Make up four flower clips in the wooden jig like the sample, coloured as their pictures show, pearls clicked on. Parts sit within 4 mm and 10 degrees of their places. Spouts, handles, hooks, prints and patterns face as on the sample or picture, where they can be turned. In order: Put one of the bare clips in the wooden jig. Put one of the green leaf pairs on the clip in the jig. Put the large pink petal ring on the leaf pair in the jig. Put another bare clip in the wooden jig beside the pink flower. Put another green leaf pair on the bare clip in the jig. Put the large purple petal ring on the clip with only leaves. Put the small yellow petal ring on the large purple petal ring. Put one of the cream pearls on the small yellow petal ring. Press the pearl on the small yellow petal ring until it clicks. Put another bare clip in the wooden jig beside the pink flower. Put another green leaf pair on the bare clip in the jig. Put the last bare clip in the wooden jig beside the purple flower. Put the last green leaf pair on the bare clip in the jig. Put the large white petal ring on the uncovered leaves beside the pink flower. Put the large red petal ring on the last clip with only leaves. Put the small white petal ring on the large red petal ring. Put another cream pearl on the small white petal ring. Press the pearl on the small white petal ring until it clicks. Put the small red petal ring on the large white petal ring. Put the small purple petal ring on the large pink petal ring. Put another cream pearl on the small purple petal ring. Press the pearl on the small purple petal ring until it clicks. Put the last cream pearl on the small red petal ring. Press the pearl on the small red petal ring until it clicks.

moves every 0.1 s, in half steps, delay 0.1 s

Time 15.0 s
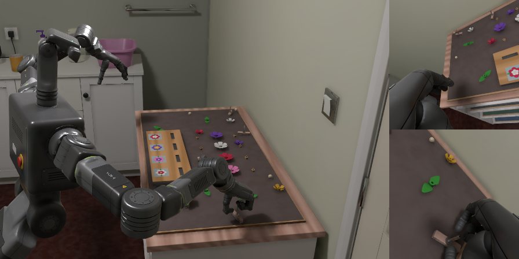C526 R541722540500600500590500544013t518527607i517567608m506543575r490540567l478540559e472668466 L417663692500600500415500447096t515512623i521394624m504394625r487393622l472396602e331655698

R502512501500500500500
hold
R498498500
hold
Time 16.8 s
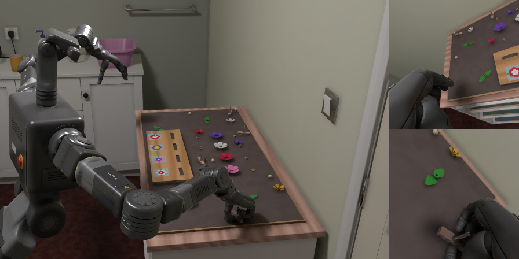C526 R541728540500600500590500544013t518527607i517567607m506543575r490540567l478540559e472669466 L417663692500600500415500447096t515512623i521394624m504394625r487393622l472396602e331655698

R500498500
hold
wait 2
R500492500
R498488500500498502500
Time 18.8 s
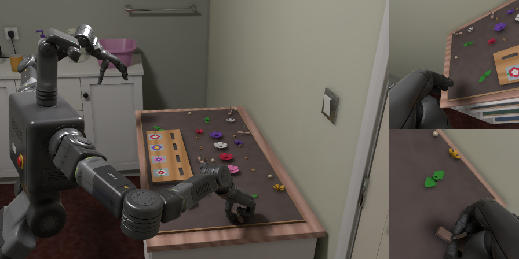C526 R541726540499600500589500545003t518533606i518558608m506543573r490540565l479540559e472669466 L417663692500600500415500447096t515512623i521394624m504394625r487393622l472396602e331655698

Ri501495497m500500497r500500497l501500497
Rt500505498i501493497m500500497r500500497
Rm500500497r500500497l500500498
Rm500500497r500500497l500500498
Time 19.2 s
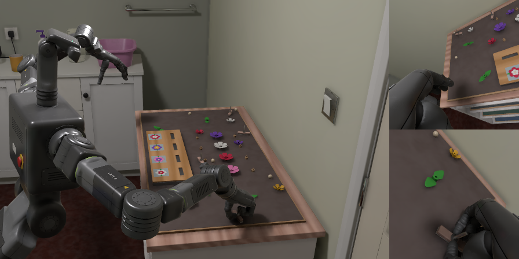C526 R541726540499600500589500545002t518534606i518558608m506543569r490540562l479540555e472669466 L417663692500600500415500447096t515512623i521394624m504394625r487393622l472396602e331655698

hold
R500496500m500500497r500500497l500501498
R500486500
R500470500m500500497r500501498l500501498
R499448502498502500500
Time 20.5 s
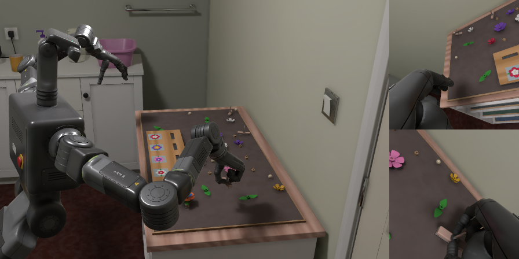C526 R529703560494600494593508537003t518534606i518558608m506545563r490543556l478542551e486671483 L417663692500600500415500447096t515512623i521394624m504394625r487393622l472396602e331655698

R441498603491508506500
R440498601493508506500
R440498601493508506500
R438500601493508506500e532492616
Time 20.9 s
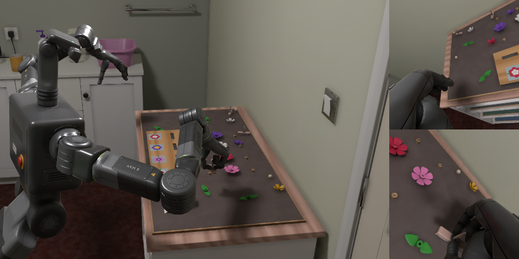C526 R517703580489599489594514531003t518534606i518558608m506545563r490543556l478542551e496673504 L417663692500600500415500447096t515512623i521394624m504394625r487393622l472396602e332655698

R440500601493508506500e524466616
R440500599493508506500e516444609
R442498599493508506500e507434614
R442502599493508506500e497434616
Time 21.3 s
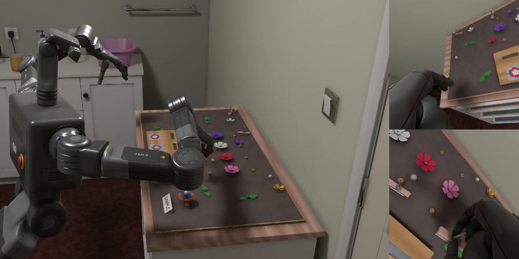C526 R505703600485598484595519525003t518534606i518558608m506545562r490543556l478542551e500663527 L417663692500600500415500447096t515512623i521394624m504394625r487393622l472396602e331655698

R442506599495508505500e488444612
R444518592495508505500e481464608
R452532582495508505500e477480598
R465546558495506505500
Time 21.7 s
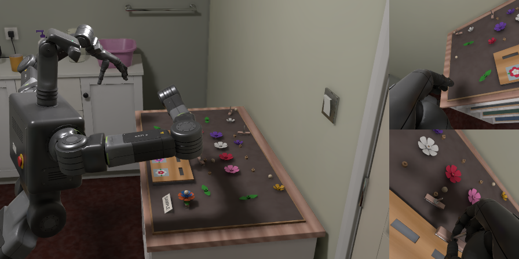C526 R494706620480596481595523518003t518534606i518558608m506545562r490543556l478542551e496655549 L417663693500600500415500447096t515512623i521394624m504394625r487393622l472396602e331655698

R476550539497504503500
R488546517
R495534505
R500518498
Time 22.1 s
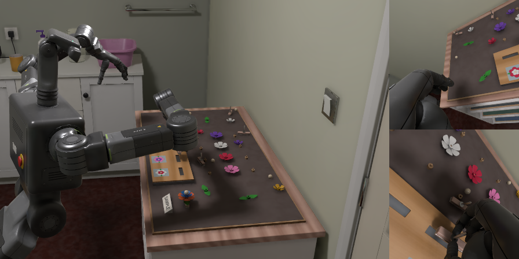C526 R490716627478595479595526515003t518534606i518558608m506545562r490543556l478542551e494659556 L417663692500600500415500447096t515512623i521394624m504394625r487393622l472396602e332655698

hold
hold
R500498498500502500500
hold
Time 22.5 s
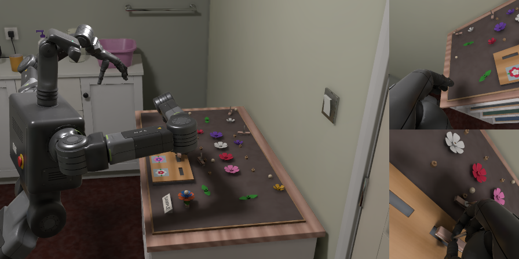C526 R490717627478595479596526515003t518534606i518558608m506545562r490543556l478542551e494659556 L417663692500600500415500447096t515512623i521394624m504394625r487393622l472396602e332655698

hold
R497500497
R497504497500498502500
R497508495
R497510495
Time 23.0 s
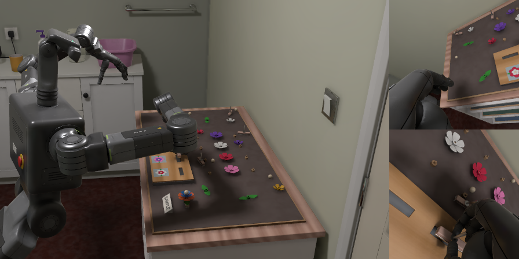C526 R489718627477595479595526515003t518534606i518558608m506545562r490543556l478542551e494660556 L417663692500600500415500447096t515512623i521394624m504394625r487393622l472396602e332655698

R499508496502500500500
R501504498
R504500499
R502500500501498494500
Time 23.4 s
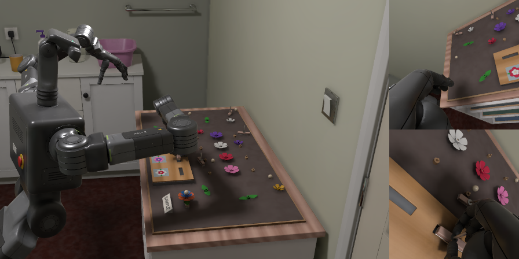C526 R489720627477595480595526515003t518534606i518558608m506545562r490543556l478542551e495661555 L417663692500600500415500447096t515512623i521394624m504394625r487393622l472396602e332655698

R500500498504496483500
R496500499506496472500
R493500498507496468500
R494500499506496472500
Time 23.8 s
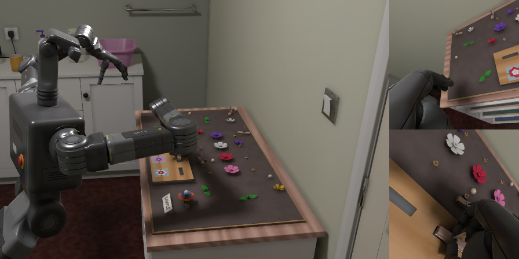C526 R490721627490598482597513518003t518534606i518558608m506545562r490543556l478542551e494660557 L417663692500600500415500447096t515512623i521394624m504394625r487393622l472396602e332655698

R496500501505496480500
R498502500508498490500
R500504498514500499500
R499504494521500503500
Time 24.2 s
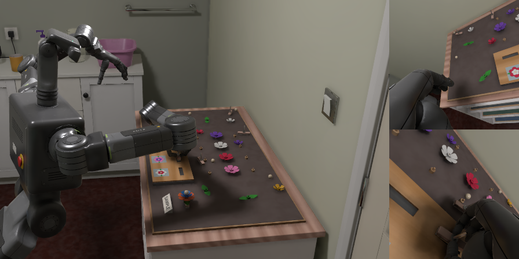C526 R490721628502599486598501520003t518534606i518558608m506545562r490543556l478542551e494660556 L417663692500600500415500447096t515512623i521394624m504394625r487393622l472396602e332655698

R499504494524500505500
R499504494519500504500
hold
hold
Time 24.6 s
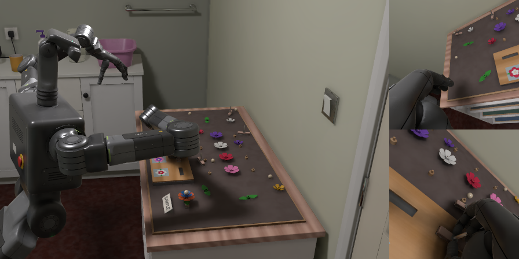C526 R489722628500600500598500520003t518534606i518558608m506545562r490543556l478542551e496662550 L417663692500600500415500447096t515512623i521394624m504394625r487393622l472396602e332655698

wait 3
R501500496
hold
hold
R499500496
Rt500502499i500497499
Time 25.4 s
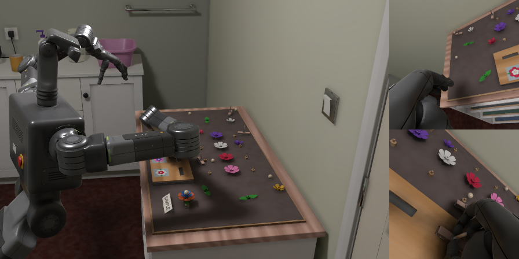C526 R489722628500600500598500520004t518533606i518558609m506545562r490543556l478542551e496662550 L417663692500600500415500447096t515512623i521394624m504394625r487393622l472396602e332655698

R499498496t500499500i500500501
Ri500501500
Rt500498500i500502500
Rt500497500i500503499
Rt500496500i500504499
Ri499505500m500499505r500500503l500500502
Rt500499500m500499506r500499504l501498505
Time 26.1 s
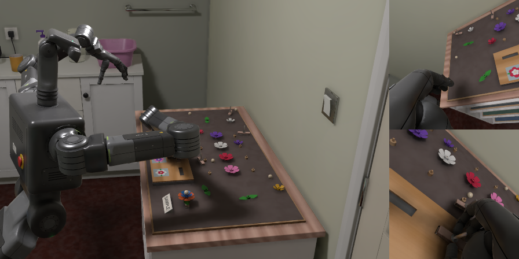C526 R489722627500600500598500520010t518529606i518562608m506545563r490543556l478542551e496662550 L417663692500600500415500447096t515512623i521394624m504394625r487393622l472396602e332655698

R500490498i500503500m500500506r500496505l500499503
R500476498i500501500m500500506r500498505l500498505
R501456496500504500500m500499505r500500504
R504438491500510500500m500499504r500501503l501499503
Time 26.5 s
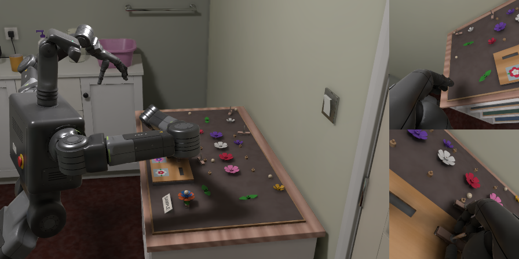C526 R489720627500600500598500520011t518529606i518565608m506544571r490540563l478540557e496660550 L417663692500600500415500447096t515512623i521394624m504394625r487393622l472396602e332655698

R513426476500516500500r500500502l501500502
R527424452500524500500
R542438428500528500500r500499501e507456445
R552462409500530500500e507458428
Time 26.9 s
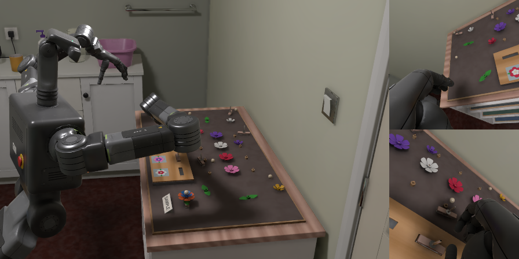C526 R493706621500600500600500507011t518529606i518565608m506543574r490540565l479539559e497652544 L417663693500600500415500447096t515512623i521394624m504394625r487393622l472396602e332655698

R555480404500530500500r500500501e507472420
R553488407500528500500
R548488418500526500500e501490436
R541492430498522500500e496476443
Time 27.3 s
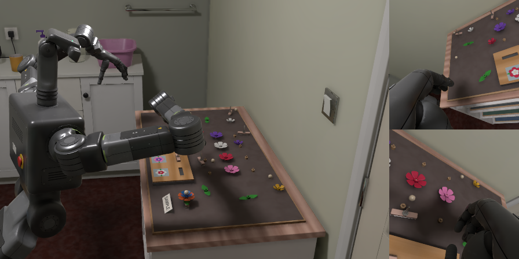C526 R504702603500600501599500487011t518529606i518565608m506543574r490540566l479539560e498648528 L417663692500600500415500447096t515512623i521394624m504394625r487393622l472396602e331655698

R530492445498516500500e494478460
R521494460500508498500e496488466
R514496472500504498500
hold
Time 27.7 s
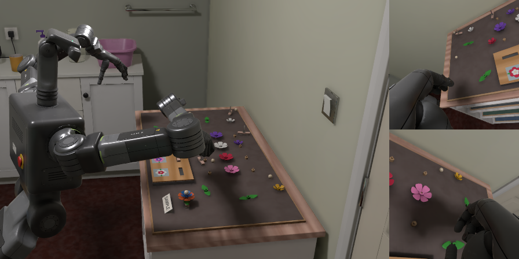C526 R510701594500600500598500478011t518529606i518565608m506543574r490540566l479539560e497645521 L417663692500600500415500447096t515512623i521394624m504394625r487393622l472396602e331655698

hold
hold
hold
hold
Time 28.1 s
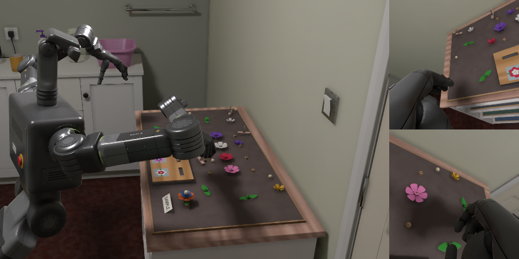C526 R510701593500600500597500477011t518529606i518565608m506543574r490540566l479539560e497645520 L417663692500600500415500447096t515512623i521394624m504394625r487393622l472396602e331655698

hold
R500496498
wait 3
B500501500
B503507500
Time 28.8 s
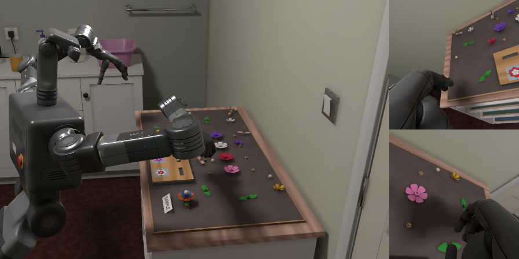C526 R510701593500600500597500477011t518529606i518565608m506543574r490540566l479539560e497645521 L417663692500600500415500447096t515512623i521394624m504394625r487393622l472396602e331655698

R498498499 B508517501
B515530501
B520542501
B524551502
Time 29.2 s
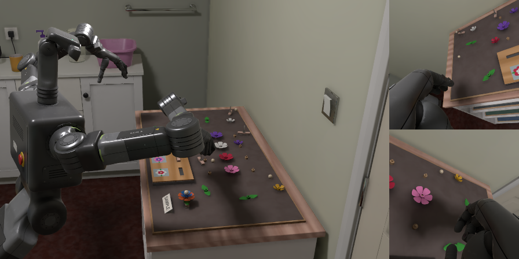C526 R509701601500600501597500478011t518529606i518565608m506543574r490540566l479539560e496645534 L416663700500600501416501446096t515512623i521394624m504394625r487393622l472396602e329655710

B526556502
B527559502
B526557502
B524551502
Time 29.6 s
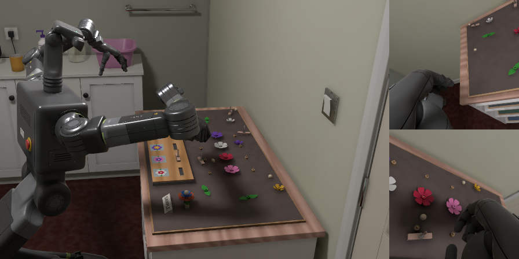C526 R506701629500600500598500478011t518529606i518565608m506543574r490540566l479539560e493645560 L412664728500600500416500446096t515512623i521394624m504394625r487393622l472396602e325655736

B521544502
B516534501
B510522501
B504509500
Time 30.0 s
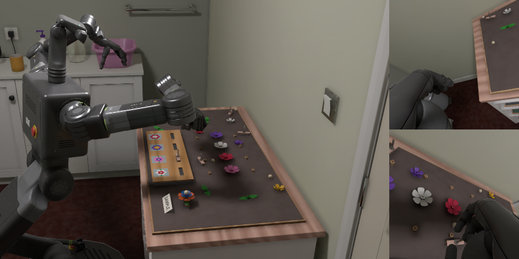C526 R503701649500600500598499479011t518529606i518565608m506543574r490540566l479539560e491645576 L409664748500600500416500446096t515512623i521394624m504394625r487393622l472396602e323655753

hold
hold
hold
hold
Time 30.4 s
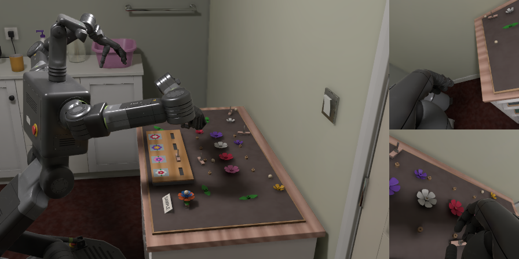C526 R503701649500600500598500479011t518529606i518565608m506543574r490540566l479539560e491645577 L409663747500600501416500446096t515512623i521394624m504394625r487393622l472396602e323655753

hold
hold
hold
hold
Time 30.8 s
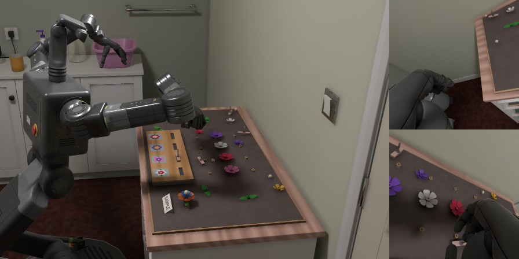C526 R503701650500600500598500479011t518529606i518565608m506543574r490540566l479539560e491645578 L408663748500600500416500446096t515512623i521394624m504394625r487393622l472396602e322655753

R506498484
R515498470500502500500
R528500448500508500500
R539500431500516500500
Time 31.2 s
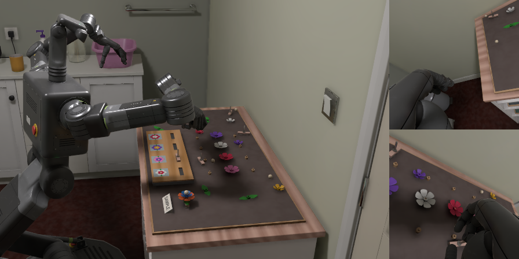C526 R505701647500600500598500478011t518529606i518565608m506543574r490540566l479539560e490646572 L408663748500600500416500446096t515512623i521394624m504394625r487393622l472396602e322655753

R550502412500526500500
R558502401500532500500
R559502397500536500500
R561500395500536500500
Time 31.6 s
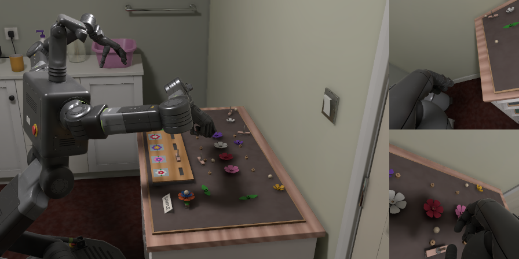C526 R515701629500600500592500461011t518529606i518565608m506543574r490540566l479539560e488648559 L409663748500600500416500446096t515512623i521394624m504394625r487393622l472396602e322655753

R561500395500536500500
R561502395500536500500e478506442
R561502395500536498500
R561500395500536498500
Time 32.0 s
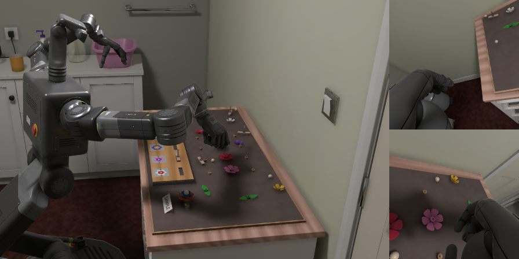C526 R527702609500600500579500439011t518529606i518565608m506543574r490540566l479539560e484650547 L409663748500600500416500446096t515512623i521394624m504394625r487393622l472396602e322655753

R559502395500534500500
R559504397500534500500
R559510397500536500500
R558518399498536499500
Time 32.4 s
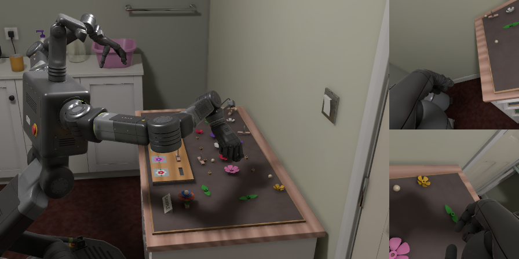C526 R540703588500600501563501422011t518529606i518565608m506543574r490540566l479539560e481653541 L409663748500600500416500446096t515512623i521394624m504394625r487393622l472396602e322655753

R552538409498534499500
R544556426500532498500
R526566455500528500500
R513566476500522500500
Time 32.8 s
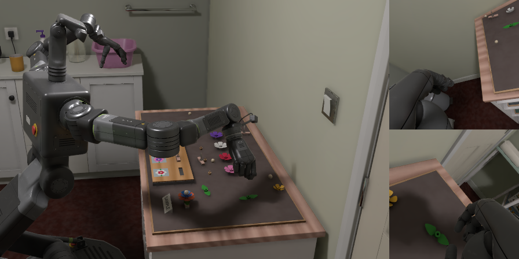C526 R550712571500600500543500410011t518529606i518565608m506543574r490540566l479539560e481657541 L409663748500600500416500446096t515512623i521394624m504394625r487393622l472396602e322655753

R502554493500514498500
R500538498500508498500
R498518500
R498506500
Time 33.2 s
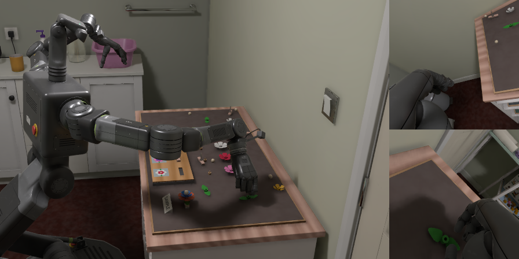C526 R551722570500600500534500406011t518529606i518565608m506543574r490540566l479539560e483659543 L409663748500600500416500446096t515512623i521394624m504394625r487393622l472396602e322655753

hold
R498498500500500500500
hold
R500502500
R503512497
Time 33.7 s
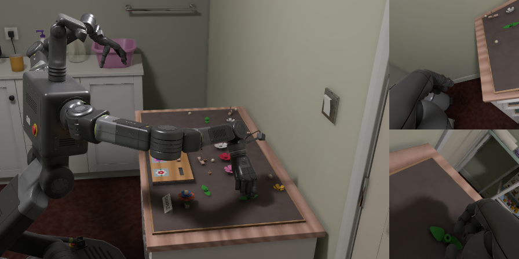C526 R551723570500600500534500406011t518529606i518565608m506543574r490540566l479539560e483660543 L409663748500600500416500446096t515512623i521394624m504394625r487393622l472396602e322655753

R505518497e504496507
R505518497e506500509
R504514499
R500512498
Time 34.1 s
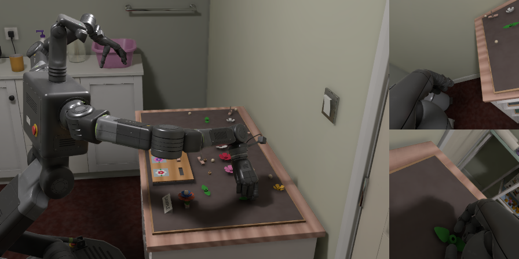C526 R552727569500600500534500406011t518529606i518565608m506543574r490540566l479539560e483660544 L409663748500600500416500446096t515512623i521394624m504394625r487393622l472396602e323655753

R500506498
hold
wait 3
Rt500503500i500497500
Rt500505500i501495500
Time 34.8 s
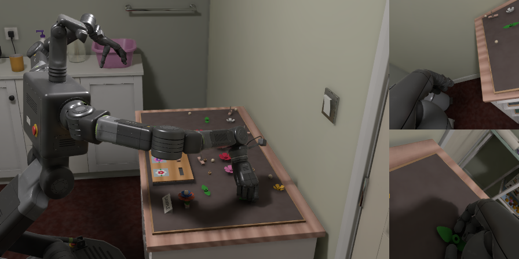C526 R552728569500600500534500406011t518529606i518565608m506543574r490540566l479539560e484660544 L409663748500600500416500446096t515512623i521394624m504394625r487393622l472396602e323655753

Ri501495500
Ri501495500
Ri500495500
Rt500502500i500495500
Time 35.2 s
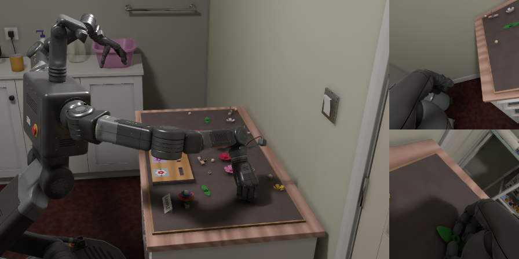C526 R552728569500600500534500406003t518533606i519559608m506543574r490540566l479539560e484660544 L409663748500600500416500446096t515512623i521394624m504394625r487393622l472396602e323655753

Rt500499499i500499499r500500499
Rt500502498i500498498m500500497r500500497l500500498
hold
Rt501504499i501496499m500500497r500500497l501500497
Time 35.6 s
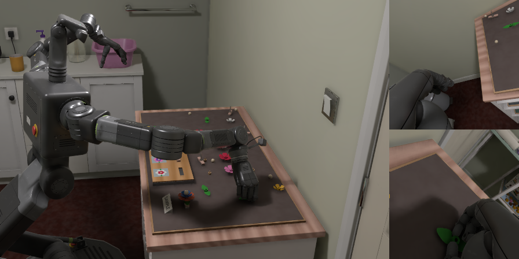C526 R552728569500600500534500406003t518533606i518558608m506543572r490540564l479539558e484660544 L409663748500600500416500446096t515512623i521394624m504394625r487393622l472396602e323655753

Rt500503499m500500497r500500497
Rm500500497r500500497l501500498
Rt500501499i500497498m500500497l500500498
Rr500501498l500501498
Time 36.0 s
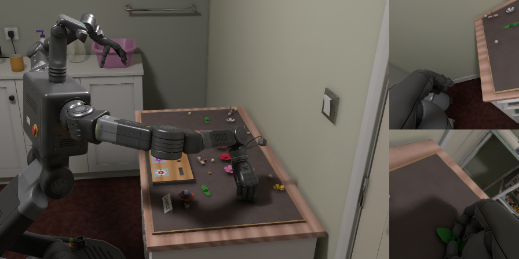C526 R552728569500600500534500406002t518534606i519558608m506543568r490540561l479539555e484660544 L409663748500600500416500446096t515512623i521394624m504394625r487393622l472396602e323655753

hold
Rr499501500
R498500500
hold
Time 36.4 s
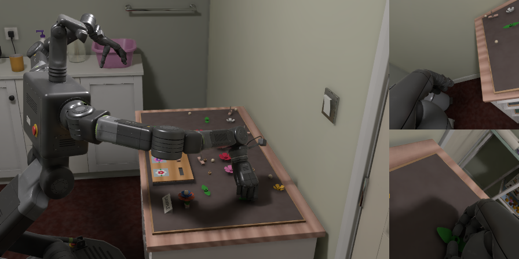C526 R552728569500600500534500406002t518534606i518558608m506543567r490541560l479540554e484660544 L409663748500600500416500446096t515512623i521394624m504394625r487393622l472396602e323655753

hold
R498486500
R498472500500498500500
R498450500500492500500
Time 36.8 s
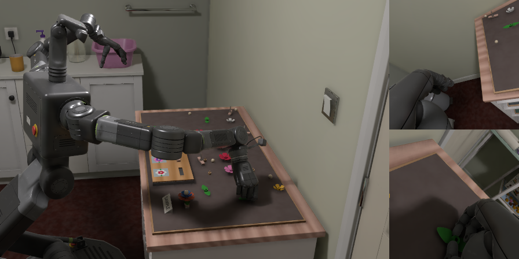C526 R552727569500600500534500406002t518534606i518558608m506543567r490541560l479540554e483660544 L409663748500600500416500446096t515512623i521394624m504394625r487393622l472396602e323655753

R496434501500484500500
R488420509500474500500
R478416518500466500500
R459426535500462500500
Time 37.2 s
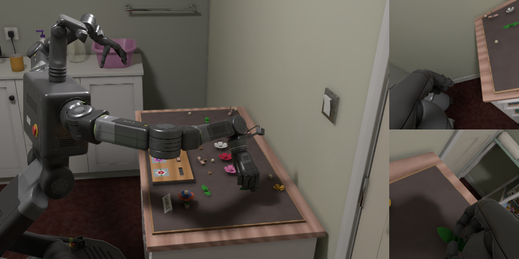C526 R551714570500600500546500411002t518534606i518558608m506543567r490541560l479540554e480656539 L409663748500600500416500446096t515512623i521394624m504394625r487393622l472396602e323655753

R444444551500462500500
R435466561500460500500
R430478567500460500500
R427490565500462500500m500500501l500500501e491494488
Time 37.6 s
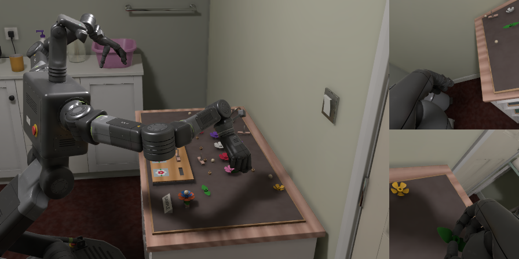C526 R540704581500600500569500427002t518534606i518558608m506543567r490541560l479540554e476655534 L409663748500600500416500446096t515512623i521394624m504394625r487393622l472396602e323655753

R426496567500462502500t499501500
R428498567500460502500
R428500567500460502500t500502499i501496498m500501499l500500499
R428500569502460500500t500503499i501495498r500501499
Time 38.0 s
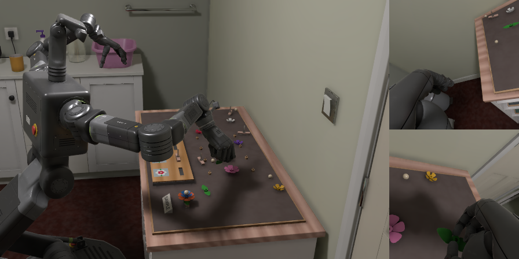C526 R525703594500600500585500448002t517534606i518558608m506543568r490541560l478540555e476654533 L408663748500600500416500446096t515512623i521394624m504394625r487393622l472396602e322655753

R428498567502462501500m500501498r500501498
R428498567500462502500m500500498l501501499
R426498567500460500500e515484521
R428500569500460500500t500502499i500497498m500500501l501500500
